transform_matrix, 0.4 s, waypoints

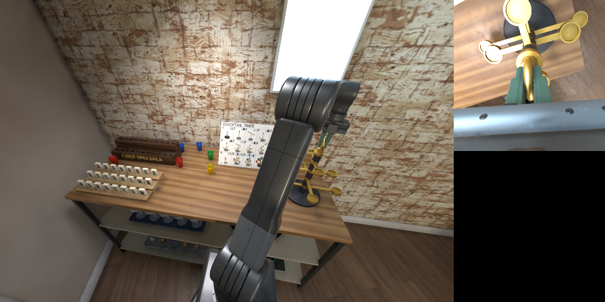R 545 -327 1117, -1 1 -100, -30 -95 -1, 9. Base. Head 9 36. Camera -81 12 1487, 80 12 -58, 15 -99 0
matrix: 0.954 -0.299 -0.005 0.545 -0.299 -0.954 0.009 -0.327 -0.008 -0.007 -1.000 1.117; gripper: 0.009
base: 0.000 0.000 0.000
head: 0.149 0.620

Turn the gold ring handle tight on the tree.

matrix: 0.956 -0.293 -0.006 0.545 -0.293 -0.956 0.010 -0.327 -0.009 -0.008 -1.000 1.118; gripper: 0.049
